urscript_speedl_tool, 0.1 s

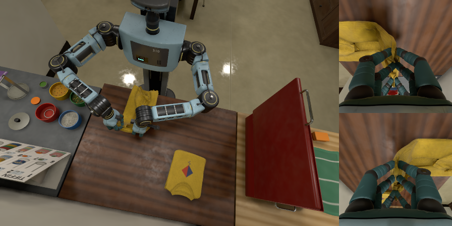R -190 850 267, 16 98 -8, 20 4 98, 0, tips 19 -6 132, 19 10 131, -19 10 132, -19 -6 132. L -81 851 244, -18 98 -1, -18 -4 -98, 1, tips 19 6 131, 19 -11 130, -19 -4 131, -19 5 132. Base. Camera 1783, 9 92 38, 99 -10 0

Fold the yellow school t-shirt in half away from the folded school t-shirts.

speedl(in_tool([-0.005, 0.012, -0.007, 0.00, 0.00, 0.00]), a=5) # right
rq_move(255) # right
set_thumb([0.000, 0.000, 0.000]) # right
set_index([0.000, 0.000, 0.000]) # right
set_middle([0.000, 0.000, 0.000]) # right
set_ring([0.000, 0.000, 0.000]) # right
speedl(in_tool([0.002, -0.012, -0.008, 0.00, 0.00, 0.00]), a=5) # left
rq_move(255) # left
set_thumb([0.000, 0.000, 0.000]) # left
set_index([0.000, 0.000, 0.000]) # left
set_middle([0.000, 0.000, 0.000]) # left
set_ring([0.000, 0.000, 0.000]) # left
set_base([-0.206, 0.008, -0.02])
